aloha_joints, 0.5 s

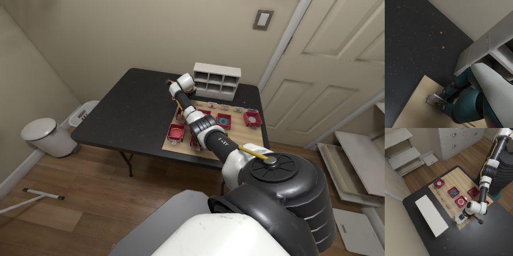R joints 50 19 43 -11 -61 43, 633 -502 788, 0 0 -100, 63 -77 0, 0, tips 15 38 124, 24 50 126, 7 51 125, -10 40 59, -21 40 54. Torso joints 295. Base. Head -40 49. Camera 88 -55 1387, 44 -42 -79, -64 -77 5
[0.875, 0.340, 0.748, -0.191, -1.068, 0.745, 0.00, 0.015, 0.038, 0.124, 0.024, 0.050, 0.126, 0.007, 0.051, 0.125, -0.010, 0.040, 0.059, -0.021, 0.040, 0.054, 0.295, 0.000, 0.000, 0.000, -0.698, 0.854]

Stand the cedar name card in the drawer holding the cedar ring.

[0.837, 0.360, 0.955, -0.152, -1.236, 0.709, 0.00, 0.016, 0.047, 0.121, 0.023, 0.045, 0.124, 0.006, 0.048, 0.124, -0.010, 0.042, 0.056, -0.021, 0.041, 0.051, 0.295, 0.000, 0.000, 0.000, -0.698, 0.854]
